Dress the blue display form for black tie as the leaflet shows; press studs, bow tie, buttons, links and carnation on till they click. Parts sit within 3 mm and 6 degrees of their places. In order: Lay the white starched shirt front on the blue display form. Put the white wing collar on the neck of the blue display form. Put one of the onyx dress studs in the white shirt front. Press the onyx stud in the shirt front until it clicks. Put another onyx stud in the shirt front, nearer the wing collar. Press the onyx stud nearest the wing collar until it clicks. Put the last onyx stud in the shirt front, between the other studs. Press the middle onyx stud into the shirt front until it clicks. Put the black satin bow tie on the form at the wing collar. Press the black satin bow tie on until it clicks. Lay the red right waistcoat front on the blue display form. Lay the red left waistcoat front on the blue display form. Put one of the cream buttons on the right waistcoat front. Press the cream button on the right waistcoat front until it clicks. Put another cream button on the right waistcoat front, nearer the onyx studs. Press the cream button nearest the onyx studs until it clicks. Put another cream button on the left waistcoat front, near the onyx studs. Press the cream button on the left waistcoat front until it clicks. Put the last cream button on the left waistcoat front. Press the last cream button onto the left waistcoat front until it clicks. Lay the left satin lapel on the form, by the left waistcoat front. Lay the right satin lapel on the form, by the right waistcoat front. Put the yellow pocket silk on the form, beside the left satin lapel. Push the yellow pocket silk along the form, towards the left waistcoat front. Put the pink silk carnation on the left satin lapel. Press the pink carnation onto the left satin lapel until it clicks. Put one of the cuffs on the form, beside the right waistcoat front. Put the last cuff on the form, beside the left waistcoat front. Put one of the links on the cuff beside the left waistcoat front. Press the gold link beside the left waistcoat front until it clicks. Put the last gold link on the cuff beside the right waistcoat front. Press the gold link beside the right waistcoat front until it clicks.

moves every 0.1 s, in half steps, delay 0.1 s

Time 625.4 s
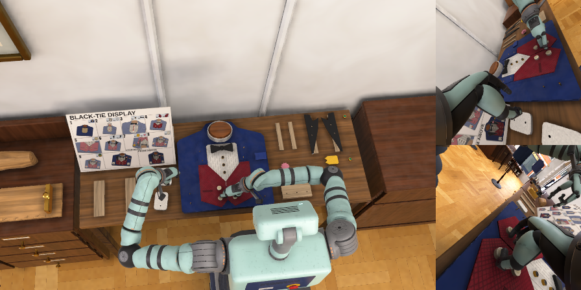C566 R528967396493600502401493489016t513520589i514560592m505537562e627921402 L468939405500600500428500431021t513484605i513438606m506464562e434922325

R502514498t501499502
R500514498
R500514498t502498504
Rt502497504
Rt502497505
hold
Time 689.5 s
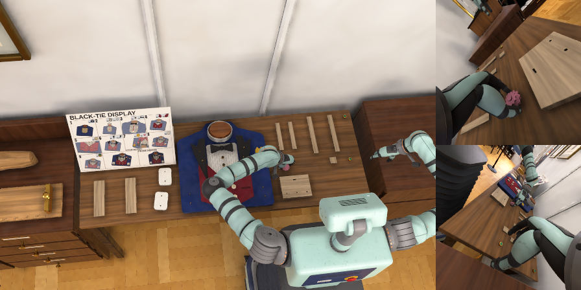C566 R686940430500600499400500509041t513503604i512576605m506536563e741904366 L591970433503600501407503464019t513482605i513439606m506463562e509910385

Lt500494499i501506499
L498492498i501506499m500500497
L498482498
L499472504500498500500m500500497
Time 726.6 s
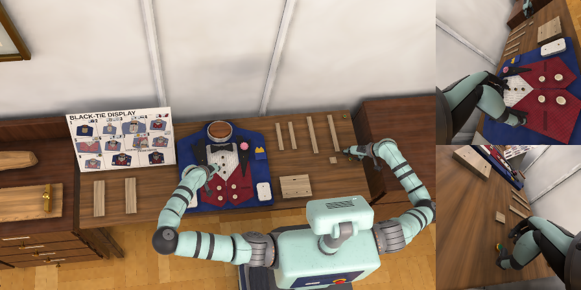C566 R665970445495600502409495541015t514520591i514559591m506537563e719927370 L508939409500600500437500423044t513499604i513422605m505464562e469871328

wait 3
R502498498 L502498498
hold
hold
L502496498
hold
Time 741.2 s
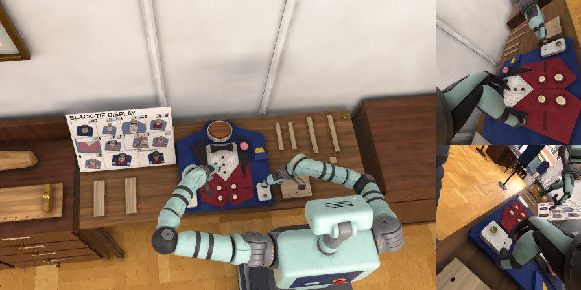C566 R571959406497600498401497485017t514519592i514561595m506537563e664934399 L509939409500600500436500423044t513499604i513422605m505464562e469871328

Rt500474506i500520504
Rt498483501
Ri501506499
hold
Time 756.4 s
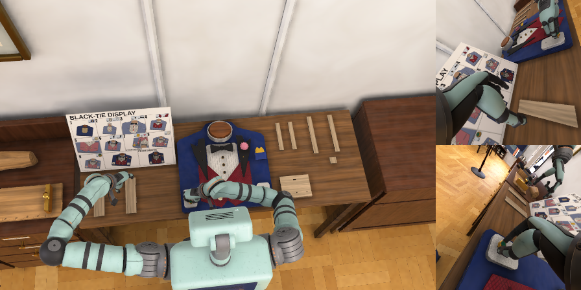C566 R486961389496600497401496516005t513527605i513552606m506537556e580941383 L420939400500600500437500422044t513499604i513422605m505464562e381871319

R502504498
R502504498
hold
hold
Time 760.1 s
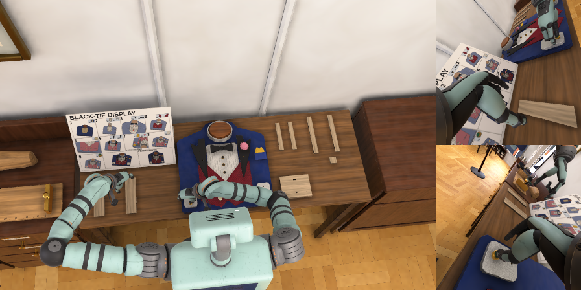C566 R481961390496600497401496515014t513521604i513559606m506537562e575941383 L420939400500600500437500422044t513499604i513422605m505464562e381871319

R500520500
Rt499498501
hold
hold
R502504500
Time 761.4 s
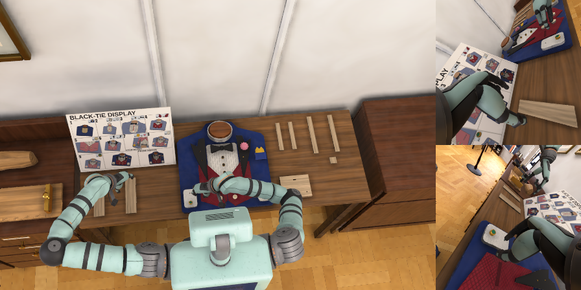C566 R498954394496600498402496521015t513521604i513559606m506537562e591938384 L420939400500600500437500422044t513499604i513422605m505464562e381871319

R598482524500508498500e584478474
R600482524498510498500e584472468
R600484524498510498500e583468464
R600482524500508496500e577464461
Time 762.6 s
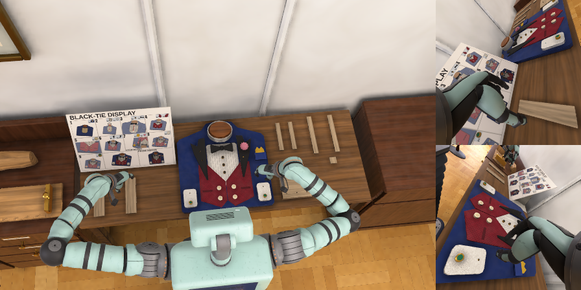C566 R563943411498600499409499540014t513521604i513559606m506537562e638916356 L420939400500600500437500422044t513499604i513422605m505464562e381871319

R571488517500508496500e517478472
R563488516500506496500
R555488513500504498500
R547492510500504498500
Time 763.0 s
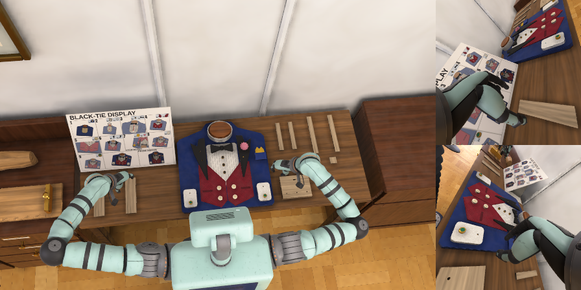C566 R578941415499600500411500545014t513521604i513559606m506537562e642911349 L420939400500600500437500422044t513499604i513422605m505464562e380871319

R539492509500504498500
R530492506
R522494503500502500500
R512496501
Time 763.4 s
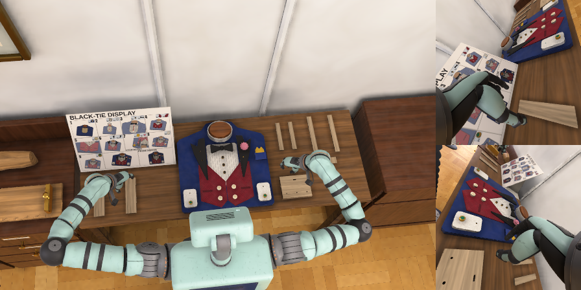C566 R587939418500600500412500547014t513521604i513559606m506537562e644909347 L420939400500600500437500422044t513499604i513422605m505464562e380871319

hold
hold
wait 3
R498498498
hold
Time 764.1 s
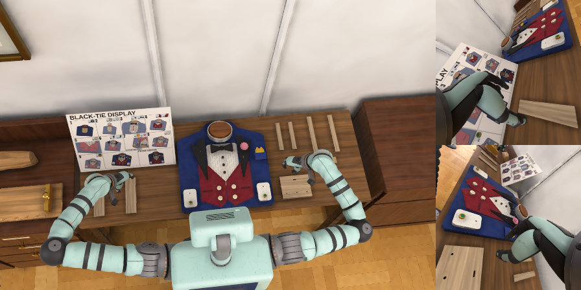C566 R589939418500600500412500548014t513521604i513559606m506537562e644908346 L420939400500600500437500422044t513499604i513422605m505464562e381871319

hold
hold
hold
hold
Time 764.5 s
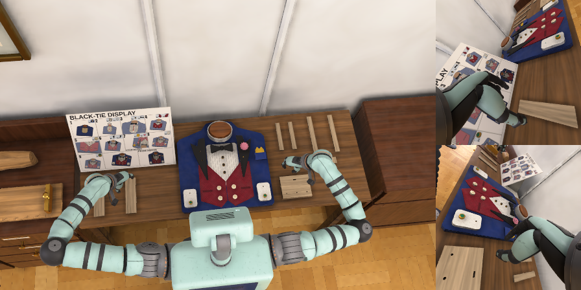C566 R588939418500600500412500548014t513521604i513559606m506537562e644908346 L420939400500600500437500422044t513499604i513422605m505464562e381871319

hold
hold
hold
hold
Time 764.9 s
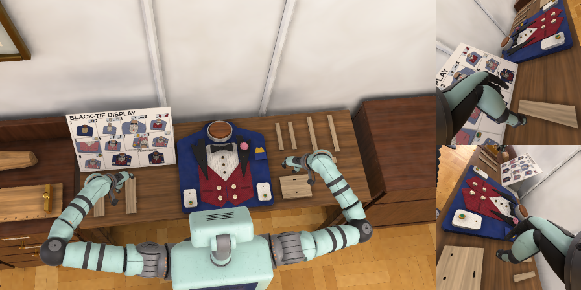C566 R589939418500600500412500548014t513521604i513559606m506537562e644908346 L420939400500600500437500422044t513499604i513422605m505464562e381871319

done
